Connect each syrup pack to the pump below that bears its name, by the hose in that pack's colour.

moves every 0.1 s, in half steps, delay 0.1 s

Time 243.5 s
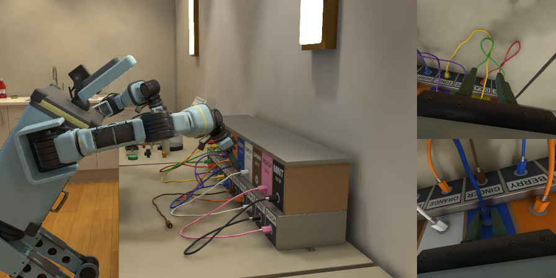C510 R530605649547588509479501598019e461553581 L450584728526596506480500598038e382556775

R499502497
R495500496
hold
R496500498
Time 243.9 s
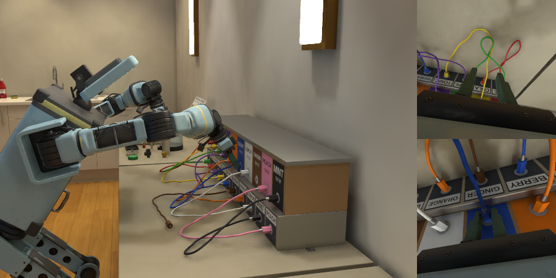C510 R530605649550586511479500598019e461552578 L451585729526597505480500598038e382556775

hold
R496500498500502500519
hold
hold
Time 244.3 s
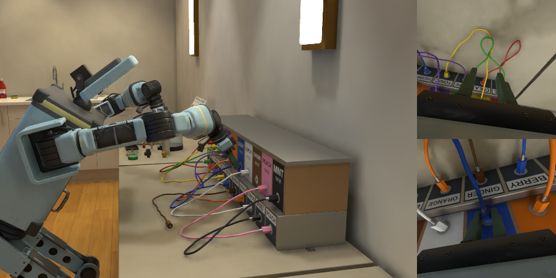C510 R529605649550586510479500598029e461552578 L451585729526597505480500598038e382556775

R499500497
hold
hold
hold
R485476496e496480489
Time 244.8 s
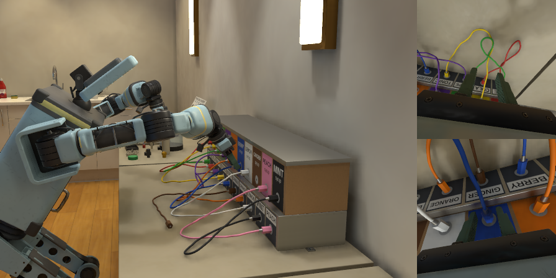C510 R529605648550586510480500598038e461552577 L450585729526597505480500598038e382556775

R465454489e491460475
R445448472500506500500
R429458452500512500500
R430484439499524502500
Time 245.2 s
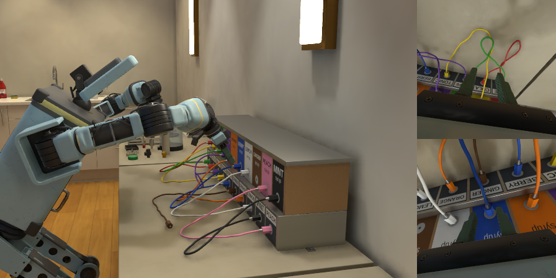C510 R522597646550586509481500598038e460545572 L450585729526596505480500598038e382556775

R438504436499534502500
R444516439499538502500
R447520440499540502500
R448522438499540502500
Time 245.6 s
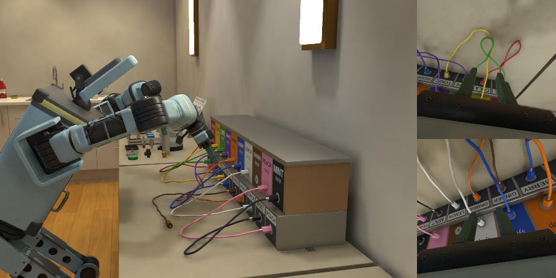C510 R508596632551586498503500600038e457540560 L450585729526597505480500598038e382556775

R448522438499538502500e490492472
R448522438501538503500e490492474
R447522440499540502500
R448522438500540500500
